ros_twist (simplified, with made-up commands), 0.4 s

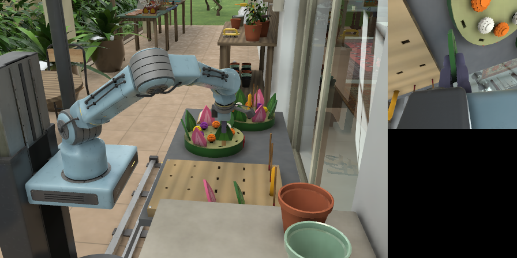R 524 146 109, 0 27 -96, -3 96 27, 6. Base. Camera 576 -1049 629, -12 91 -40, 99 13 -1

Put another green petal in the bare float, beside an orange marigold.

twist: {linear: {x: -0.023, y: 0.092, z: -0.021}, angular: {x: -0.02, y: 0.00, z: 0.65}}
gripper: {position: 0.008}
cmd_vel: {linear: {x: 0.000, y: 0.000}, angular: {z: 0.000}}
